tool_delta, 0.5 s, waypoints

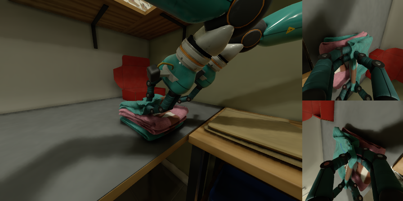R 91 77 375, -54 70 46, 65 70 -31, 1, tips 0 -8 145, 12 10 145, -12 10 147. L 0 79 285, -48 71 52, -45 -70 55, 2, tips 0 8 145, 12 -12 146, -12 -11 146. Base. Head -17 14. Camera 190, 0 25 97, 100 0 0

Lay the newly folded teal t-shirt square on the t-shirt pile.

R500504501500501501499t500525485i500485493m500478488 L501494501501500501498t500474484i500521491m500520490 B500501500 E500500
